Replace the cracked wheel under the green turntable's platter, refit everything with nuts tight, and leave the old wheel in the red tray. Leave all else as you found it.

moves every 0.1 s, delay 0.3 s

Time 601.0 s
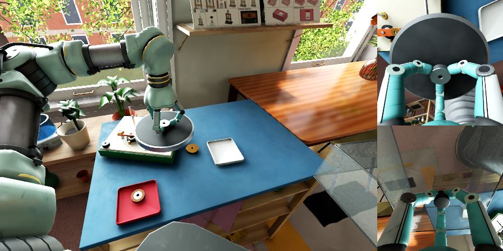C538 R615557281500600500409500541015t500487644i514510644m487510645e638524219 L478584363500600500594500533032t500524632i521489632m479488632e413532335 E524538

Rt503529480 L442497552
Rt503529480 L444496551
Rt503529480 L447496548
Rt503529480 L456496539
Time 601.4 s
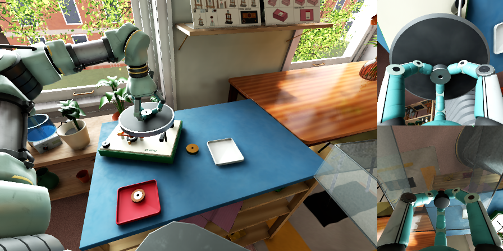C538 R616557281500600500409500541015t500487644i514510644m487510645e638524219 L463584377501600499594500534032t500524632i521489632m479488632e408532332 E524538

Rt503529480 L467496529501500501500
Rt503529480 L480496517
Rt503529480
Rt503529480
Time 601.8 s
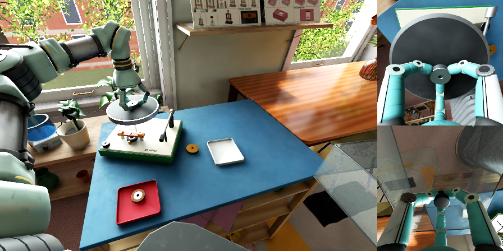C538 R616557281500600500409500541015t500487644i514510644m487510645e638524219 L447585392501600499594500534032t500524632i521489632m479488632e408533332 E524538

Rt503529480
Rt503529480
Rt503529480
Rt503529480
Rt503529480
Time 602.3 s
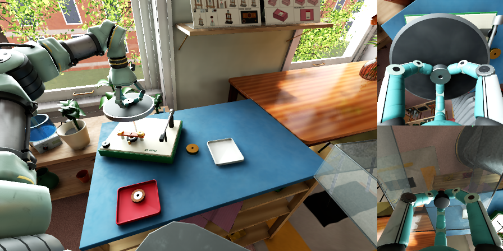C538 R615557281500600500409500541015t500487644i514510644m487510645e638524219 L443585395500600500594500534032t500524632i521489632m479488632e410532333 E524538

Rt503529480 L501495498
Rt503529480 L502495497
Rt503529480
Rt503529480
Rt503529480
Rt503529480
Rt503529480
Rt503529480
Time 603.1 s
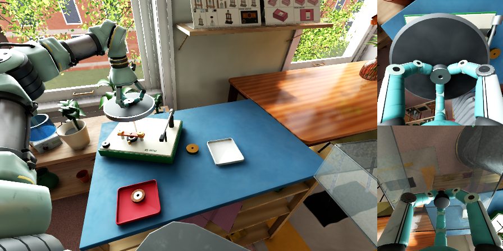C538 R615557281500600500409500541015t500487644i514510644m487510645e638524219 L444584395500600500594500534032t500524632i521489632m479488632e410532333 E524538

Rt503529480 L500497498
Rt503529480 L500500498
Rt503529480 L500502498
Rt503529480 L500504498
Rt503529480 L500503498
Rt503529480
Rt503529480 L500499498
Rt503529480
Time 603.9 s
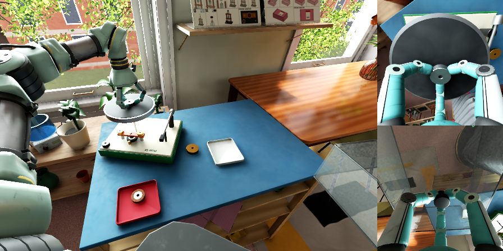C538 R615557281500600500409500541015t500487644i514510644m487510645e638524219 L444586395500600500594500534032t500524632i521489632m479488632e409533333 E524538

Rt503529480
Rt503529480
Rt503529480 Lt500483488i478513483m521514484
Rt503529480 L500499498
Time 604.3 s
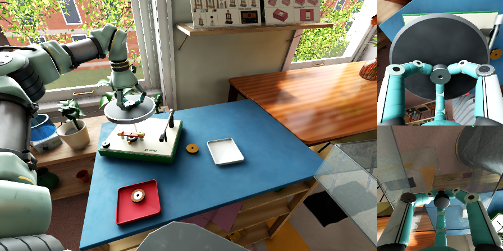C538 R615557281500600500409500541015t500487644i514510644m487510645e638524219 L444587395500600500594500534032t500524632i521489632m479488632e409534333 E524538

Rt503529480 L499507498
Rt503529480 L499515498
Rt503529480 L499524498
Rt503529480 L500528498
Rt503529480 L500531498
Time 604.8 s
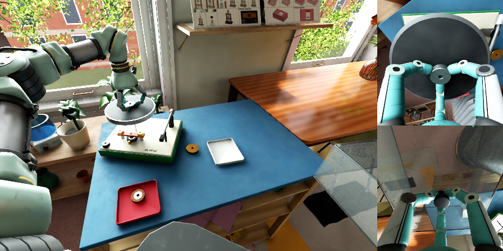C538 R615557281500600500409500541015t500487644i514510644m487510645e638524219 L444588395500600500594500534032t500524632i521489632m479488632e409534333 E524538

Rt503529480 L500531498
Rt503529480 L500529497
Rt503529480 L500526497
Rt503529480 L500519498
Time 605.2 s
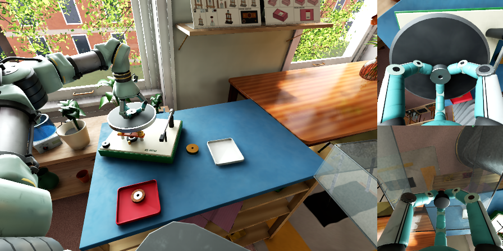C538 R616557281500600500409500541015t500487644i514510644m487510645e638524219 L444599395500600500594500534032t500524632i521488632m479488632e408540334 E524538

Rt503529480 L500512498
Rt503529480 L500505498
Rt503529480i454475439 L500503498t500489493i485509491m513509491
Rt503529480 L500500498t500498499i497502499m503502499
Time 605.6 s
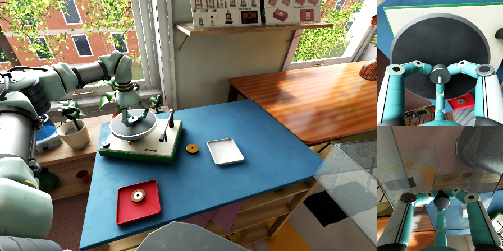C538 R616557281500600500409500541015t500487644i514510644m487510645e638524219 L444607395500600500594500534032t500524632i521488632m479488632e407544334 E524538

Rt503529480 L500498498t500501500i501500500m499500500
Rt503529480 Lt500503500i502499500m498499500
Rt503529480 Lt500504500i502498500m497498500
Rt503529480 Lt500506500i504497500m495497500
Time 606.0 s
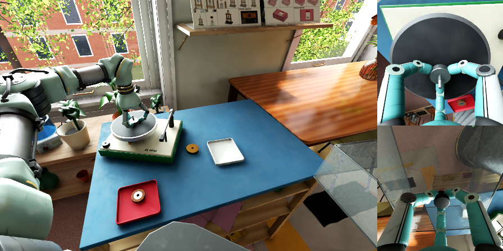C538 R615557281500600500409500541015t500487644i514510644m487510645e638524220 L444608395500600500594500534034t500525632i522488633m479488633e407544334 E524538

Rt503529480 Lt500504500i504497499
Rt503529480
Rt503529480
Rt503529480
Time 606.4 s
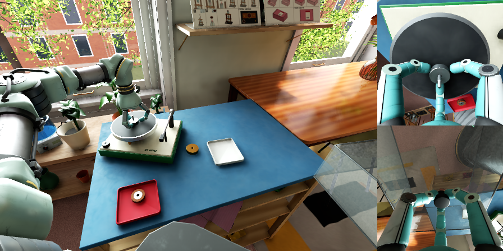C538 R616557281500600500409500541015t500487644i514510644m487510645e638524220 L444608395500600500594500534043t500530632i525485633m475485633e407544334 E524538

Rt503529480
Rt503529480 L499499499
Rt503529480 L498499499
Rt503529480
Rt503529480
Rt503529480
Rt503529480
Rt503529480
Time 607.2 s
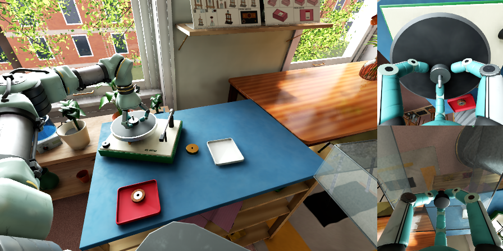C538 R616557281500600500409500541015t500487644i514510644m487510645e638524220 L443608395500600500594500534047t500532632i528484632m473484633e407544334 E524538

Rt503529480 L500498499t500501502i502499503m497498503
Rt503529480 L501490499t500505506i505497507m494497506
Rt503529480 L502480498500501500500t500505506m494497507
Rt503529480 L512469495500503500500i504498506m495497506
Rt503529480 L524460492500507500500i501499502m499499502
Rt503529480 L542463487500511500500
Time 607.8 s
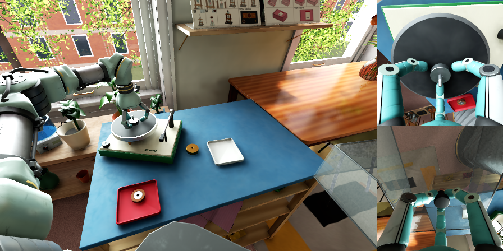C538 R616557281500600500409500541015t500487644i514510644m487510645e638524220 L444607395500600500594500534055t500535636i531482637m469482637e407544334 E524538

Rt503529480 L555474483500514500500i500500499m501501499
Rt503529480 L565486480500516500500t500501500
Rt503529480 L569493480500517500500
Rt503529480 L571497479500518500500
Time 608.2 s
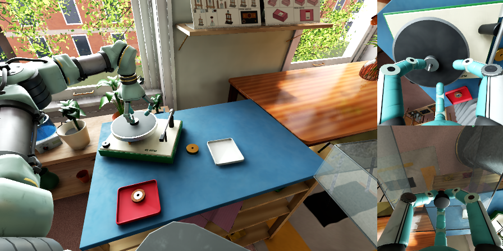C538 R616557281500600500409500541015t500487644i514510644m487510645e638524220 L451597393500600500596500527060t500537639i533481640m467481640e409539335 E524538

Rt503529480 L571498479500518500500
Rt503529480 L571499478500519499500
Rt503529480 L571500479500518499500
Rt503529480 L568507479500518499500
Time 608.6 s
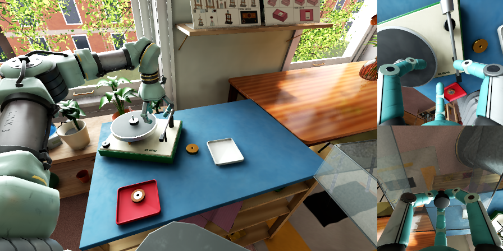C538 R616557281500600500409500541015t500487644i514510644m487510645e638524220 L472595387499600500600501510060t500537639i533481639m467481640e418536339 E524538

Rt503529480 L565516481500517499500
Rt503529480 L552533484500514500500
Rt503529480 L538549488500510500500
Rt503529480 L522560493
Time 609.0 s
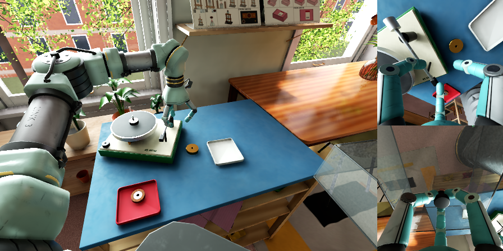C538 R615557281500600500409500541015t500487644i514510644m487510645e638524220 L496596380500600500599500489060t500537639i533481639m467481640e435536344 E524538

Rt503529480 L510564496500503499500
Rt503529480 L503556498
Rt503529480 L499543498
Rt503529480 L499526499
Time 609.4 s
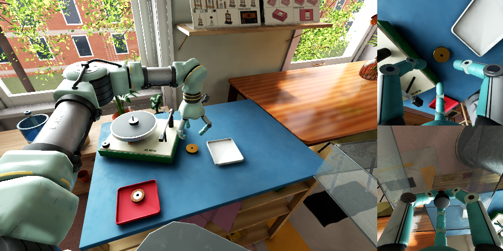C538 R615557281500600500409500541015t500487644i514510644m487510645e638524220 L505610378499600500598501480060t500537639i533481639m467481640e442542346 E524538

Rt503529480 L499513499
Rt503529480 L499505499
Rt503529480
Rt503529480
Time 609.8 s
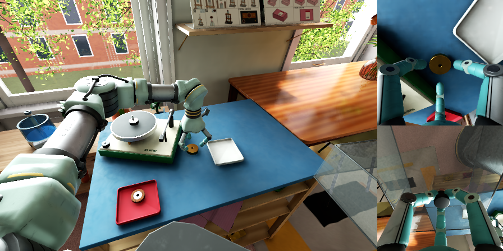C538 R615557281500600500409500541015t500487644i514510644m487510645e638524219 L506623377500600500598500479060t500537639i533481639m467481640e443551347 E524538

Rt503529480
Rt503529480
Rt503529480 L499505500
Rt503529480 L499512500500501500500
Rt503529480 L499517500
Rt503529480 L499518500t500499499i498502497m502501497
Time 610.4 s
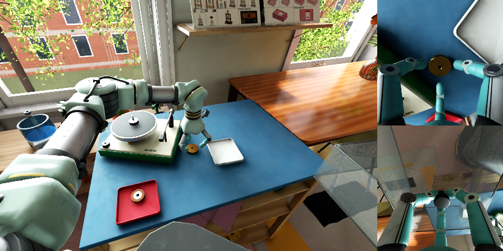C538 R615557281500600500409500541015t500487644i514510644m487510645e638524220 L506624377500600500598500479060t500537639i533481639m467481640e443552347 E524538

Rt503529480 L499515499t500496495i495503494m504502494
Rt503529480 L499511499t500496495i495503494m504502494
Rt503529480 L499507499t500497496i496502496m504502496
Rt503529480 L499506499i496502498m500500501
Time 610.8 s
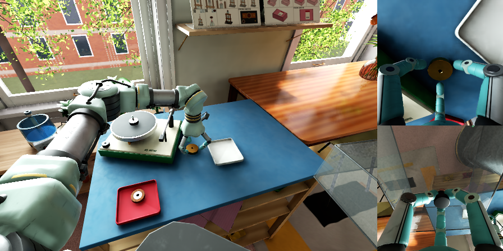C538 R615557281500600500409500541015t500487644i514510644m487510645e638524220 L506629378500600500598500479059t500537639i532481639m468482639e444555347 E524538

Rt503529480 Lt500498499i499500500
Rt503529479 Lt500497499i501499500
Rt503529480 Lt500498501i498501500m502501500
Rt503529480 Lt500497500i492505496m508505497
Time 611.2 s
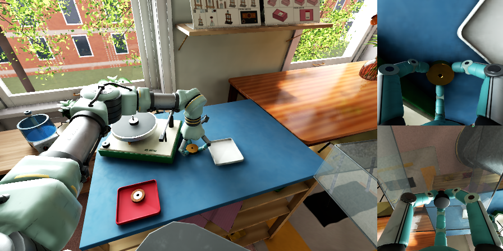C538 R615557281500600500409500541015t500487644i514510644m487510645e638524220 L506632378500600500598500479050t500533633i527484633m471483634e444557347 E524538

Rt503529480 Lt500492498i486508492m514509493
Rt503529480 Lt500490496i484509491m517510492
Rt503529480
Rt503529479 Li486508493m515509493
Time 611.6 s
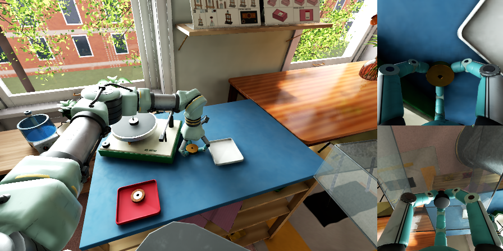C538 R615557281500600500409500541015t500487644i514510644m487510645e638524220 L506632378500600500598500479048t500531634i526485633m471483634e444557347 E524538

Rt503529480
Rt503529480
Rt503529480 Lt500490496
Rt503529479
Rt503529479
Rt503529480 L499496499
Rt503529480 L499490499
Rt503529480 L499478499
Rt503529480 L499462499
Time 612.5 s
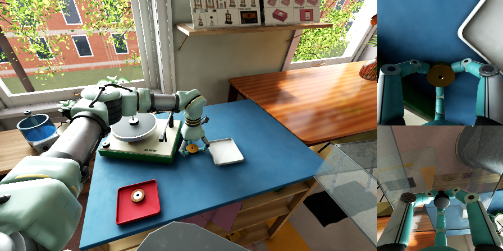C538 R615557281500600500409500541015t500487644i514510644m487510645e638524220 L506633378500600500598500479046t500531634i525486632m472484634e444557347 E524538

Rt503529480 L499446499
Rt503529479 L499433499t500488495i488506494
Rt503529479 L493427501
Rt503529480 L484427503i491505495m514512493
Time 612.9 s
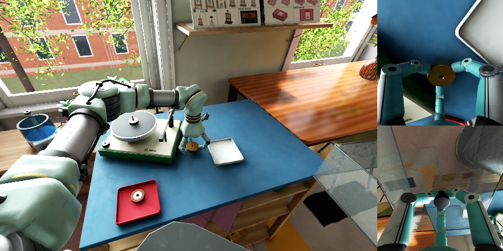C538 R615557281500600500409500541015t500487644i514510644m487510645e638524219 L506624377500600500598500478045t500532634i523487631m473482634e443552347 E524538

Rt503529480 L467439508
Rt503529480 L450454513m513513493
Rt503529480 L437471516
Rt503529480 L429484518
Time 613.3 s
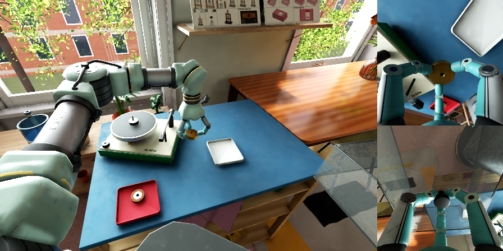C538 R615557281500600500409500541015t500487644i514510644m487510645e638524220 L503604379500600500598500478044t500532635i522488631m473482634e440539345 E524538

Rt503529480 L426492519
Rt503529479 L425497520t500487493i491504496m512514493
Rt503529479 L424498520
Rt503529480 L425498519
